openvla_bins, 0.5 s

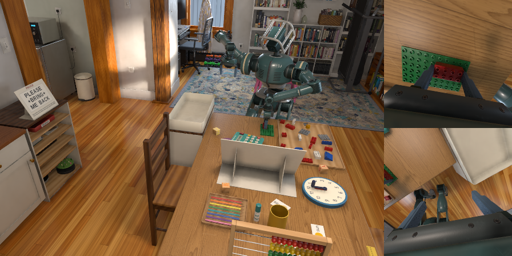R 279 -418 2189, -1 87 49, -85 -27 46, 110. L 541 -23 2081, -1 87 49, 21 -48 85, 62. Base. Camera 1768, 1 -87 -49

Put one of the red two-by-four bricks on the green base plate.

128 128 128 128 128 128 255 128 130 129 128 128 128 122 128 128 128
